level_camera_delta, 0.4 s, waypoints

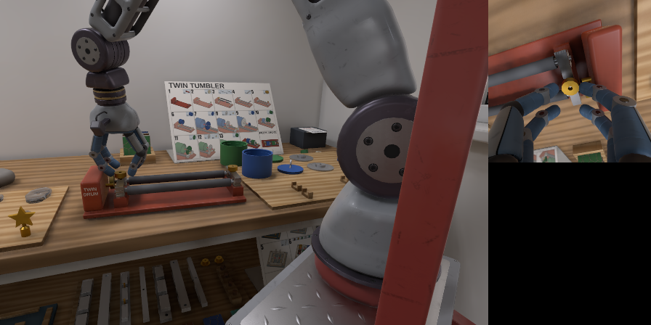R -270 204 635, 0 98 19, -100 1 -5, 27, tips 18 -22 146, 18 21 146, -18 22 146, -18 -22 147. Base. Camera 290, 1 28 96, 100 -3 0

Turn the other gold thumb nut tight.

R500500499500502500493t500504500i500497500m500496500r500504500
